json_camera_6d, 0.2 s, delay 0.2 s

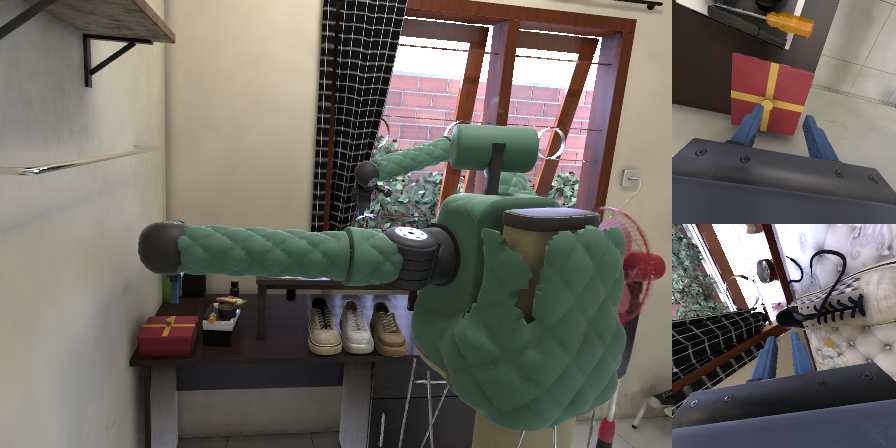R 96 -55 1772, -5 56 83, -4 83 -56, 20. L -520 235 1528, -6 98 19, 16 20 -97, 56. Base. Camera 1457, 6 -98 -19
{"right": {"position": [0.096, -0.055, 1.772], "rotation": [0.998, 0.058, 0.022, -0.036, 0.828, -0.560], "gripper": 0.020}, "left": {"position": [-0.520, 0.235, 1.528], "rotation": [0.985, 0.032, 0.167, 0.158, 0.199, -0.967], "gripper": 0.056}, "base": [0.000, 0.000, 0.000]}

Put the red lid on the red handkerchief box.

{"right": {"position": [0.096, -0.055, 1.772], "rotation": [0.998, 0.057, 0.022, -0.035, 0.828, -0.560], "gripper": 0.020}, "left": {"position": [-0.476, 0.183, 1.488], "rotation": [0.986, 0.028, 0.166, 0.158, 0.194, -0.968], "gripper": 0.056}, "base": [0.000, 0.000, 0.000]}
